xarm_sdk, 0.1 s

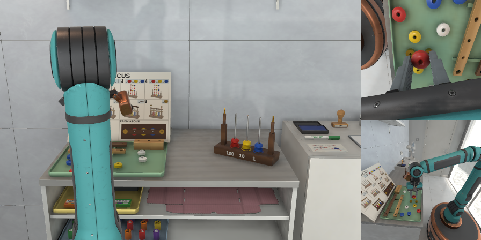R 488 240 116, -1 1 -100, 84 54 0, 29. Camera -659 -412 599, 91 27 -31, 28 -96 0
arm.set_servo_cartesian([487.8, 239.9, 115.9, -179.8, -0.5, 122.6])
arm.set_gripper_position(222)

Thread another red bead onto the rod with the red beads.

arm.set_servo_cartesian([522.0, 182.4, 137.7, -179.7, 0.0, 128.6])
arm.set_gripper_position(3)
